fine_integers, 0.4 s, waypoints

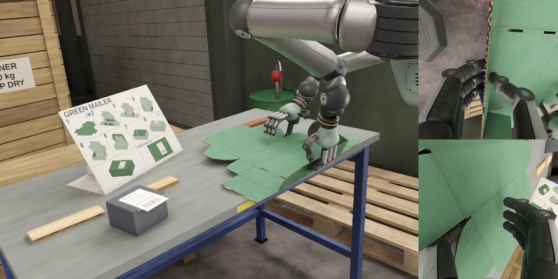R 684 -99 43, 10 76 -64, 9 63 77, 49, tips 0 -35 145, 23 33 147, 0 32 147, -23 32 147. L 394 47 58, 34 -8 -94, 94 3 34, 0, tips 0 8 144, 23 -8 147, 0 -8 147, -23 -8 147. Base. Camera -277 969 541, 75 -58 -33, -63 -77 -8
68430,-9918,4327,1930,27916,13082,4947,0,-3482,14505,2303,3282,14676,0,3235,14684,-2303,3235,14686,39387,4733,5804,19801,20165,2590,0,0,836,14450,2303,-752,14701,0,-764,14672,-2303,-767,14676,0,0,0

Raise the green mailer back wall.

68341,-9915,4417,1917,27910,13046,4959,0,-3408,14482,2303,3237,14690,0,3207,14678,-2303,3269,14692,39412,4826,5827,19813,20185,2600,243,0,1067,14422,2303,-1011,14704,0,-1068,14695,-2303,-1068,14695,3,-67,-5
